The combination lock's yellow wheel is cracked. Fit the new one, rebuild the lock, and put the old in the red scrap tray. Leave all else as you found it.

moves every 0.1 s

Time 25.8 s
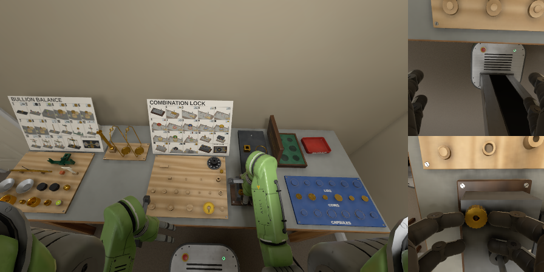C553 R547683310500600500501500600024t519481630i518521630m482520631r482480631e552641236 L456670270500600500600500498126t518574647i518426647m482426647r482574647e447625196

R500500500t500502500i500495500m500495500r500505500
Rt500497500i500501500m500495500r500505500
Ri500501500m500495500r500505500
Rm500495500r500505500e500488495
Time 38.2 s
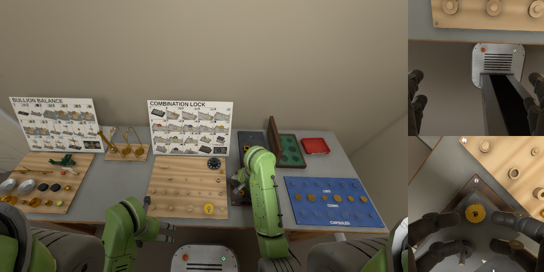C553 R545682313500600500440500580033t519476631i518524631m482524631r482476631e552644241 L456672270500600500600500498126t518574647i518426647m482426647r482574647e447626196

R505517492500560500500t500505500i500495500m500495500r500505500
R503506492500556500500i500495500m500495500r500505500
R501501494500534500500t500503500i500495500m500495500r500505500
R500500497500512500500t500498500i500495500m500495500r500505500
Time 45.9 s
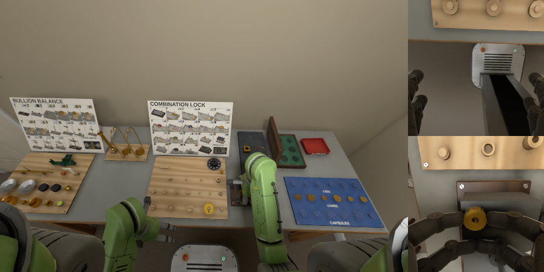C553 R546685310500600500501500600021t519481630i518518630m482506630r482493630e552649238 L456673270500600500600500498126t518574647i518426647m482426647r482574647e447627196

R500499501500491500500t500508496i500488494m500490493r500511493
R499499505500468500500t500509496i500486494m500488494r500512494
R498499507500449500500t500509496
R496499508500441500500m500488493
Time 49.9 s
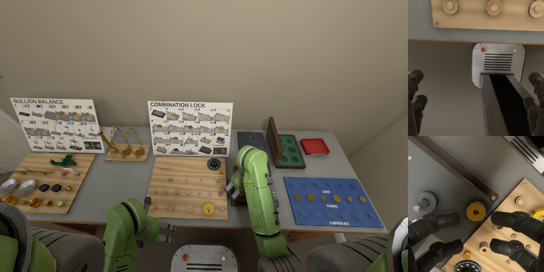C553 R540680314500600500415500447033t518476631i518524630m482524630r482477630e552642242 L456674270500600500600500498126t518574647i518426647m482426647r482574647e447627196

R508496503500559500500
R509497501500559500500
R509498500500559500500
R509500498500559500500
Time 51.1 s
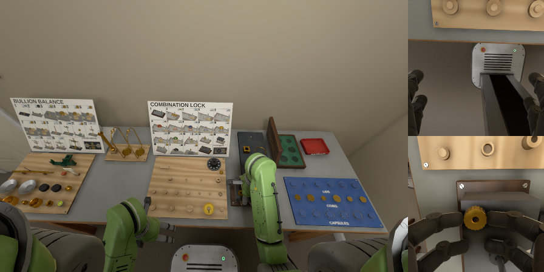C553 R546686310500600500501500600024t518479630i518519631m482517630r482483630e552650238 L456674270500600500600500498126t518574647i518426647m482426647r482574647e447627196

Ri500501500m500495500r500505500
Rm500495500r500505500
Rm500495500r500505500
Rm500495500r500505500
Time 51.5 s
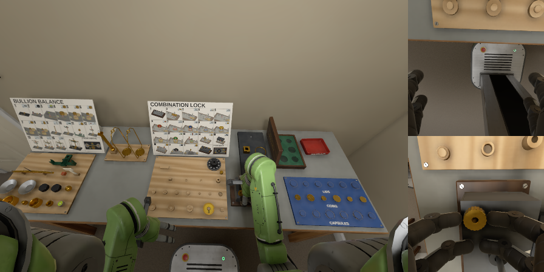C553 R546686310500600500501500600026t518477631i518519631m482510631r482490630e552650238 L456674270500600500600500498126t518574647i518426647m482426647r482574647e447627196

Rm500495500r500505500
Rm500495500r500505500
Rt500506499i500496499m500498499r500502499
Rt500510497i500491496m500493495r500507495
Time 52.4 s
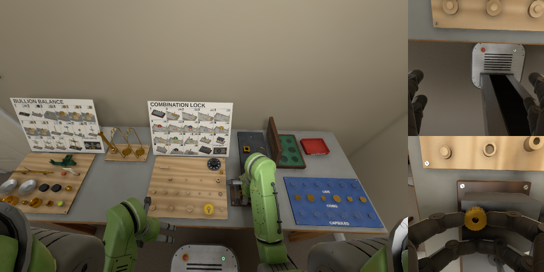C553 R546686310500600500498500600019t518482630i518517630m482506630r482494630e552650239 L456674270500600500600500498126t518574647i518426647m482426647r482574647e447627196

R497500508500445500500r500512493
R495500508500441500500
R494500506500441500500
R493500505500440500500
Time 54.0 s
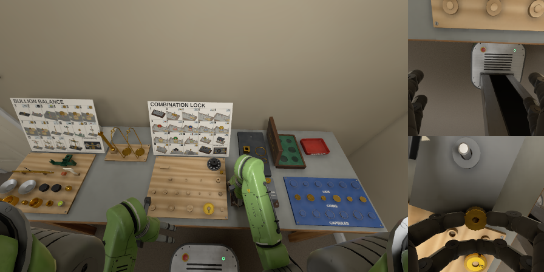C553 R538686309500600500534500406019t518483631i518517631m482505630r482494630e553642236 L456674270500600500600500498126t518574647i518426647m482426647r482574647e447627196

R506500494500440500500
R508500495500440500500
R509500497500441501500
R509500499500441500500i500487493m500489493r500511493
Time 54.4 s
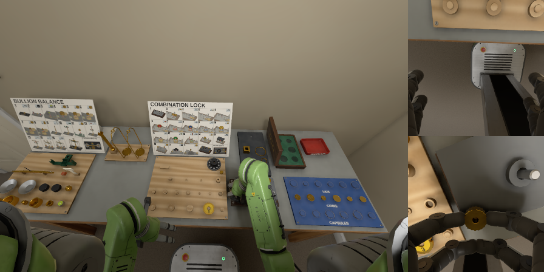C553 R540686306500600500595500468019t518483631i518517631m482505630r482494630e553638232 L456674270500600500600500498126t518574647i518426647m482426647r482574647e447627196

R507499500500456500500t500504498i500493497m500495497r500506497
R503499500500480500500t500499500i500499500m500499500r500501500
R501499500i500501500m500501500r500499500
Rt500499500i500501500m500502500r500498500
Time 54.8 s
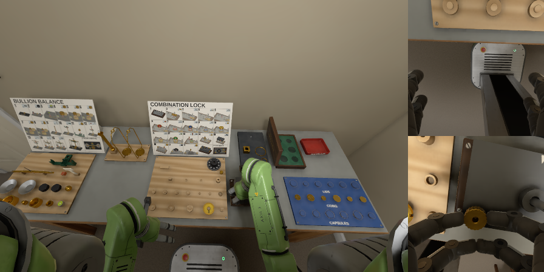C553 R543685306500600500598500518022t518481631i518519631m482507631r482493631e553637231 L456674270500600500600500498126t518574647i518426647m482426647r482574647e447627196

R498498500500514500500t500498499i500502499m500502499r500498499
R494497500500536500500t500497499i500503499m500503499r500497499
R492496501500550500500t500493500i500508500m500513500r500486500
R492496503500554500500i500507500m500515500r500485500
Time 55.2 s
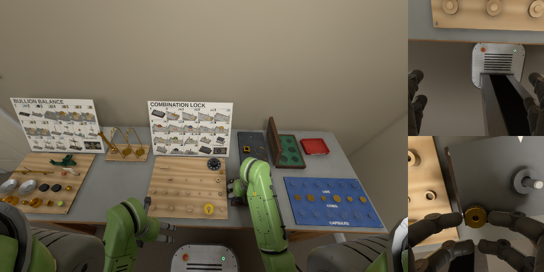C553 R541685306500600500599500483027t518478631i518521631m482509630r482490630e553638232 L456674270500600500600500498126t518574647i518426647m482426647r482574647e447627196

R493496505500554500500t500498500i500503500r500488501
R494496505500554500500t500502500i500499500
R495497506500554500500i500498500
R496496507500554500500i500498500
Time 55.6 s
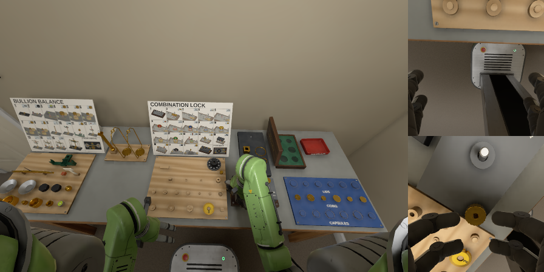C553 R538683308500600500547500412034t518476631i518525631m482523630r482476631e553641236 L456674270500600500600500498126t518574647i518426647m482426647r482574647e447627196

R498496508500554501500
R500496508500554501500
R502496508499554500500e498500509
R503496508499553500500
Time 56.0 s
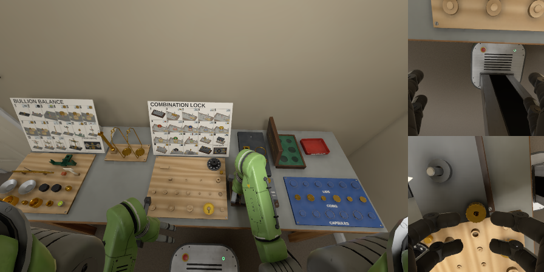C553 R538681312500600500468500405032t518476631i518524631m482523630r482476631e552643240 L456674270500600500600500498126t518574647i518426647m482426647r482574647e447627196

R504496507500553500500
R506496505500554500500
R507496504500554500500
R508496503500554500500
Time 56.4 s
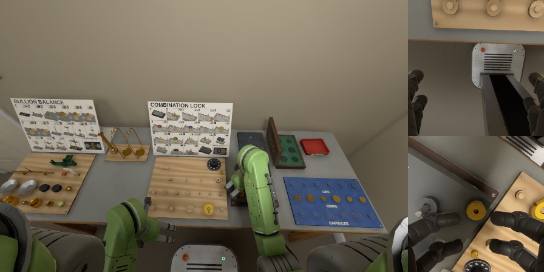C553 R540680314500600500410500457032t518476631i518524631m482523630r482476631e551644243 L456674270500600500600500498126t518574647i518426647m482426647r482574647e447627196

R508498501500554500500
R508499500500553500500r500501500
R508508499500553500500t500505500i500495500m500496501r500505500
R508522496499554500500
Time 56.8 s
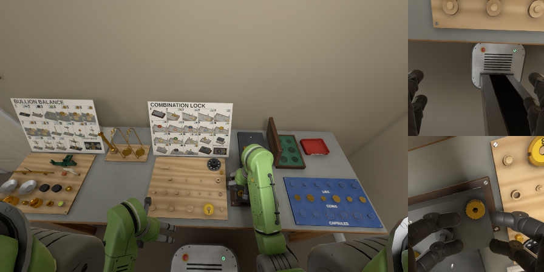C553 R543681315500600500407500536030t518477631i518523631m482523630r482478631e551646243 L456674270500600500600500498126t518574647i518426647m482426647r482574647e447627196

R506521497500540500500i500495500m500495501r500505500
R502510499500518500500t500503500i500495500m500495500r500505500
Rt500498500i500500499m500494500r500505500
Ri500501500m500494500r500505500
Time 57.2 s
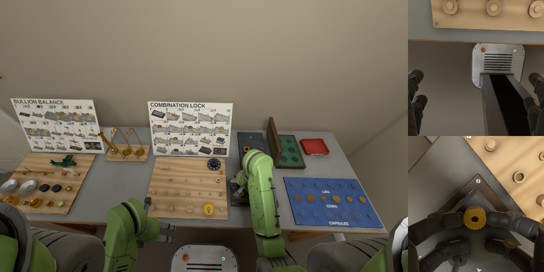C553 R545686314500600500425500567022t518480631i518519631m482516631r482484631e552649242 L456674270500600500600500498126t518574647i518426647m482426647r482574647e447627195

Rm500494500r500505500
Rm500494499r500505499
Rm500494500r500505500
Rm500495500r500505500
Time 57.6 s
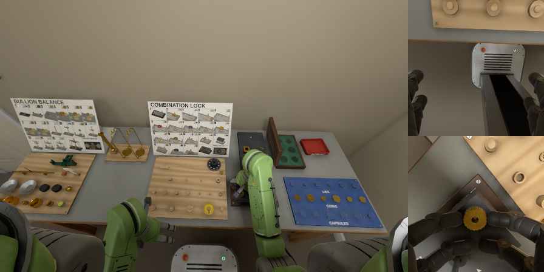C553 R545686314500600500425500566025t518479631i518520631m482510631r482489630e552649242 L456674270500600500600500498126t518574647i518426647m482426647r482574647e447627196

Rm500495500r500505500
Rt500502500m500499500r500502500
Rt500507498i500494498m500495497r500504497
Rt500505499i500498500m500498499r500503499
Rr500501499
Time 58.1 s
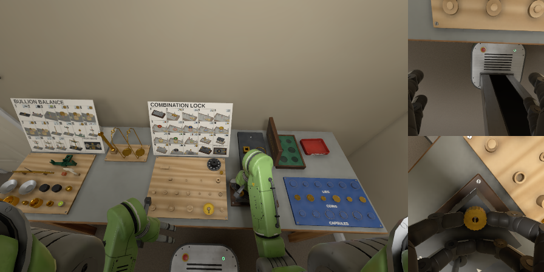C553 R545686314500600500425500566021t518481631i518519631m482506631r482493631e552649242 L456674270500600500600500498126t518574647i518426647m482426647r482574647e447627196

Rt500505498i500495498m500494497r500506497
R498500501500488500500t500509496i500489495m500490494r500510494
R495500502500466500500t500510495i500487493m500487492r500512492
R493500503500450500500m500488492
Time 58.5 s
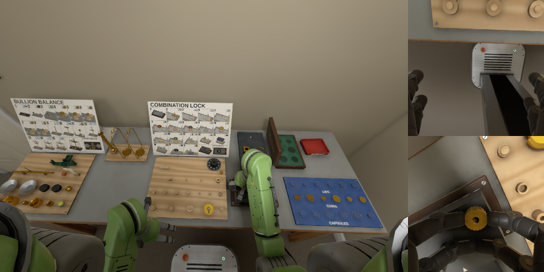C553 R543686314500600500408500538019t518483631i518518630m482505630r482494630e551649242 L456674270500600500600500498126t518574647i518426647m482426647r482574647e447627196

R492500502500446500500t500510495i500487493m500487492r500513493
R491499500500445500500
R491500498500444500500
R492500496500444500500
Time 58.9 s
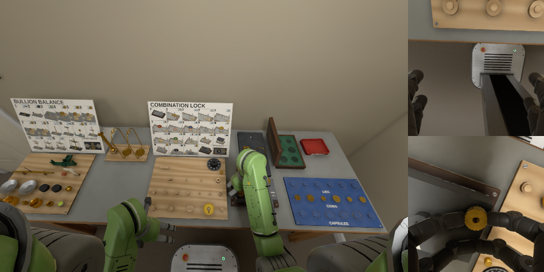C553 R540686315500600500405500468019t519483631i518518630m482505630r482494630e551647243 L456674270500600500600500498126t518574647i518426647m482426647r482574647e447627195

R493500495500445500500
R494499494500445501500
R496499493500445501500
R497500492500445500500
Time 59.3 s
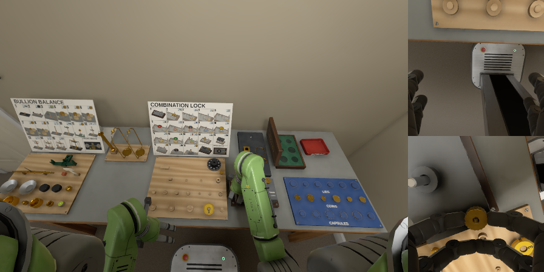C553 R538686312500600500470500405019t519483631i518518630m482505631r482494630e552646240 L456674270500600500600500498126t518574647i518426647m482426647r482574647e447627196

R499500491500445500500
R501500491500445500500
R503500491500445500500
R502499493500457500500
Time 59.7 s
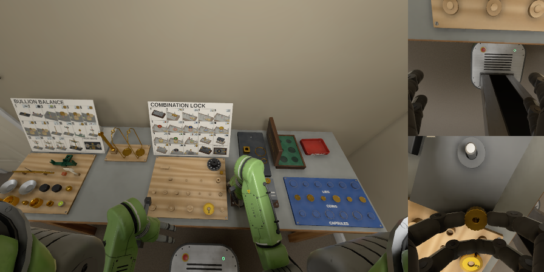C553 R538686308501600500548499412019t519483631i518518630m482505631r482494630e553643236 L456674270500600500600500498126t518574647i518426647m482426647r482574647e447627196

R502497497500479501500
R501497499
hold
hold
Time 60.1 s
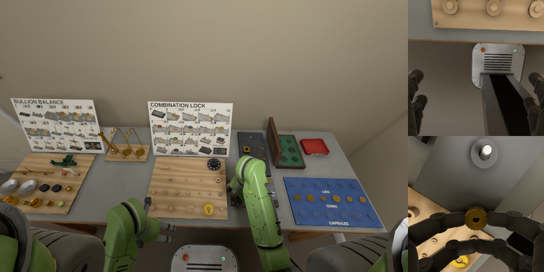C553 R538686308500600500557500418019t519483631i518518630m482505631r482494630e553642235 L456674270500600500600500498126t518574647i518426647m482426647r482574647e447627196

R500496500
R499492501500501500500
R491490505500506500500
R481491511500512500500
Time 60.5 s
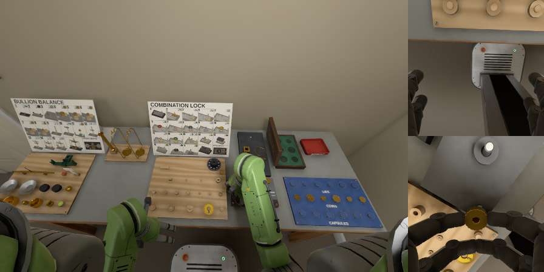C553 R535682309500600500551500414019t519483631i518518630m482505631r482494630e553642237 L456674270500600500600500498126t518574647i518426647m482426647r482574647e447627196

R471499519500517499500
R463509523500521500500
R459514524500523500500
R459515524500523500500
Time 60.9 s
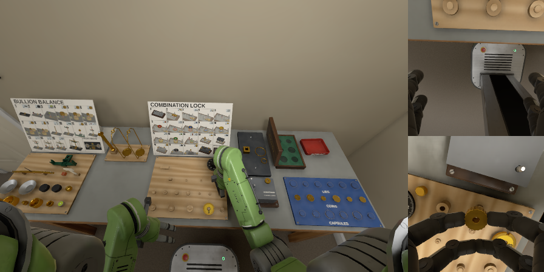C553 R520686319501600499523499403019t519483631i518518630m482505631r482494630e549644249 L456674270500600500600500498126t518574647i518426647m482426647r482574647e447627195

R460515524501523501500
R460515524501523501500
R460515524501523501500
R462516523501523501500
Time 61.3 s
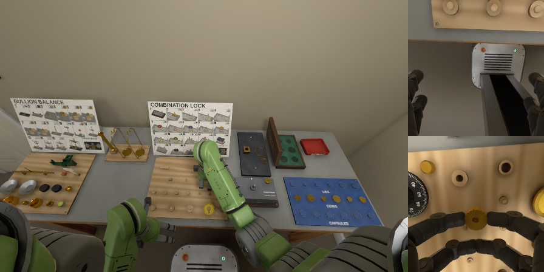C553 R502693329501600499489499401019t519483631i518518630m482505631r482494630e540644262 L456674270500600500600500498126t518574647i518426647m482426647r482574647e447627195

R469518519501520501500
R477519514501515501500
R488515507501508501500
R497509501
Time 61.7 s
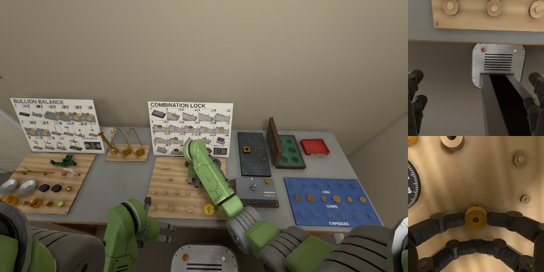C553 R494701334501600499471499404019t519483631i518518630m482505631r482494630e534642269 L456674270500600500600500498126t518574647i518426647m482426647r482574647e448627195

R501504499
R502501499501500501500
hold
hold
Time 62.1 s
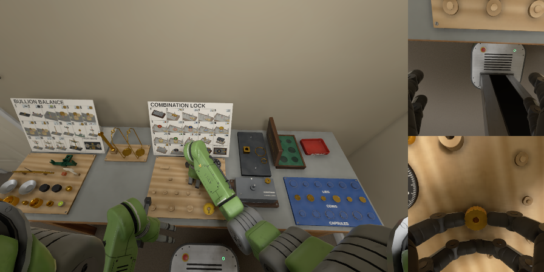C553 R494701334500600500471500404019t519483631i518518630m482505631r482494630e534642269 L456674270500600500600500498126t518574647i518426647m482426647r482574647e447627195

R500501499
R500503499
R500504500
R501503500
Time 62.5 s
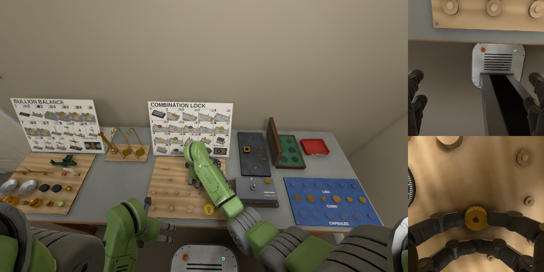C553 R494703334500600500471500404019t519483631i518518630m482505631r482494630e534642269 L456674270500600500600500498126t518574647i518426647m482426647r482574647e448627195

R501501500
Ri500487495
hold
hold
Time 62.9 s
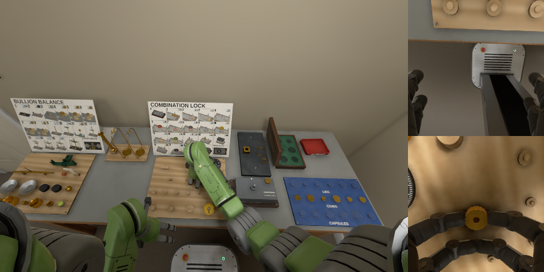C553 R494703334500600500471500404019t519484631i518518631m482505631r482494630e534642269 L456674270500600500600500498126t518574647i518426647m482426647r482574647e448627195

R501501499t500505497i500493497m500493496r500507496
Rt500499500i500499500m500499500r500501500
Ri500500499m500501500r500499500
Rt500498500i500501500m500501500r500499500
Rt500498499i500502499m500502499r500498499
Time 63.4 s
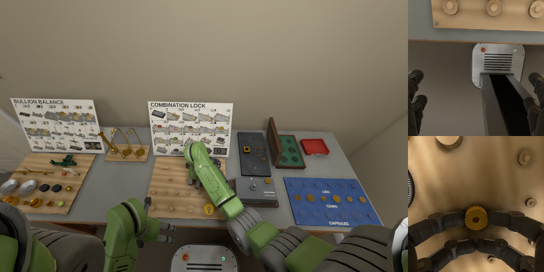C553 R494703334500600500471500404023t519481631i518520631m482507631r482492631e535642269 L456674270500600500600500498126t518574647i518426647m482426647r482574647e448627195

Rt500497499m500502499r500498499
R500500500t500493500i500508500m500512500r500488500
Ri500509500m500516500r500485500
Rt500498500i500506500
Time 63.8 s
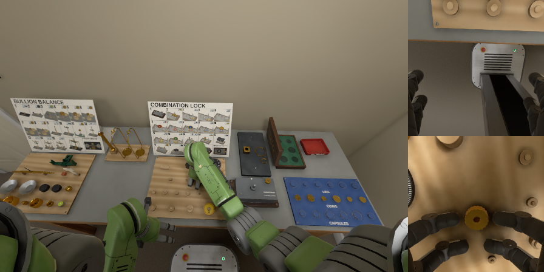C553 R494703334500600500471500404037t519475631i518528631m482519631r482481630e534642269 L456674270500600500600500498126t518574647i518426647m482426647r482574647e448627195

Ri500501500r500493500
Ri500497500
R501498499i500496500
R501491499
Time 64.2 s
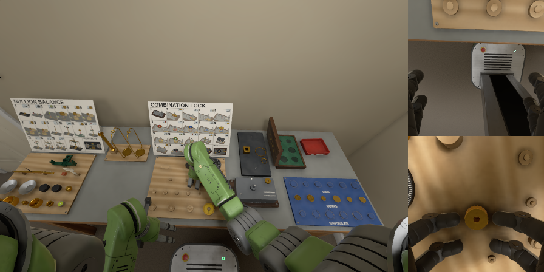C553 R494703334500600500471500404034t519476630i518525630m482524631r482476630e535642269 L456674270500600500600500498126t518574647i518426647m482426647r482574647e448627195

R502484499500503500500m500501500r500499500
R510479498500515500500
R520479496500528500500
R529480494500540500500
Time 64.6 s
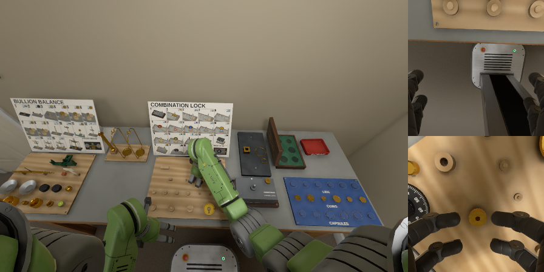C553 R500694333500600500445500417033t519476630i518525630m482524631r482476630e537643267 L456674270500600500600500498126t518574647i518426647m482426647r482574647e448627195

R536483493500548500500
R539485493499551500500
R539485493499552499500
R538485493499552499500
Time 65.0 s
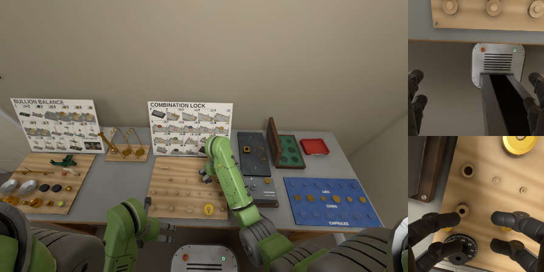C553 R516687331500600501403500478033t519476630i518525630m482524631r482475630e543645262 L456674270500600500600500498126t518574647i518426647m482426647r482574647e447627195

R538485493499552499500
R539486493499552499500
R539486493499553499500
R539486493500553500500
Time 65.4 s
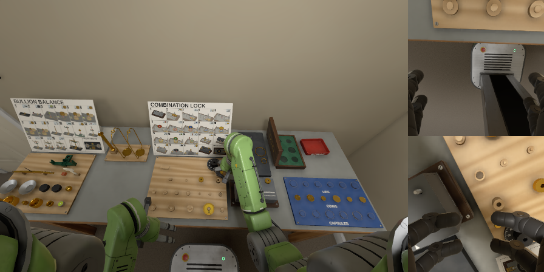C553 R532681328500600500415499552033t519476630i518525630m482525631r482475630e548645258 L456674270500600500600500498126t518574647i518426647m482426647r482574647e448627195

R539486493500552500500
R540487494499552499500
R540490493499552499500
R540494492499552499500
